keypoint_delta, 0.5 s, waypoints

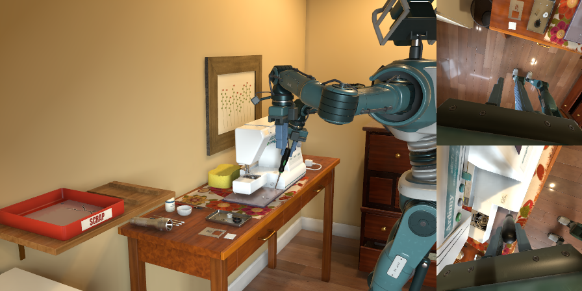R 284 434 1842, -25 95 18, 97 24 6, 25. L 192 287 1350, 0 100 1, 49 0 87, 24. Base. Camera 1382, 0 21 98, 100 2 0

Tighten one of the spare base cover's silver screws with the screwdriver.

R498499500535512484465488514 L500500500503501504498501496 B500500500
